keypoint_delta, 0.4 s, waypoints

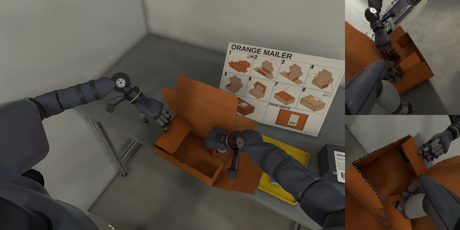R 111 763 448, 16 94 31, -90 1 44, 0, tips 26 38 124, 20 49 125, 4 41 121, -12 42 120, -25 48 109. L -116 732 538, 15 99 -5, -86 16 49, 70, tips 15 -2 124, 21 -99 123, 4 -75 123, -12 -81 121, -28 -94 108. Base. Camera 1675, -6 78 63, 100 7 0

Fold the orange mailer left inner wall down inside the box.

R499505501499500499498500499t494533483i498481490m500500500r501499499l497501501 L509508496487501506506500492t500500500i499518502m499457499r497472497l500501500 B500500500
